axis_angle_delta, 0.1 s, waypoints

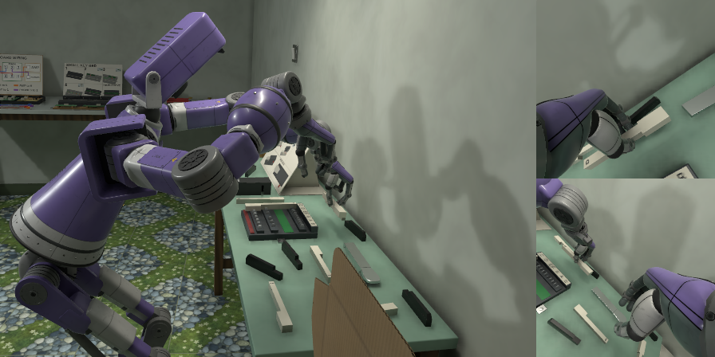R 504 -231 1093, 0 0 -100, 97 24 0, 26, tips 15 26 124, 24 68 126, 6 67 125, -10 40 66. L 658 10 913, -15 0 -99, -99 0 15, 10, tips 15 -34 124, 24 -59 125, 6 -59 125, -10 -41 58. Base. Camera 192 -1229 1415, 19 93 -32, 98 -18 5

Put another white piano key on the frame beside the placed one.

right position: 0.0 0.0 -0.1; rotation: -1.00 0.03 -0.03 0.4; gripper: 2.6; thumb: 0.0 0.0 0.0; index: 0.0 0.0 0.0; middle: 0.0 0.0 0.0; ring: 0.0 0.0 -0.1
left position: -0.1 0.0 0.2; rotation: 0.11 0.25 0.96 0.5; gripper: 0.0; thumb: 0.1 -1.0 -0.3; index: -0.1 0.5 -0.2; middle: 0.0 0.5 -0.2; ring: 0.0 0.0 -0.1
base: 0.0 0.0 0.0
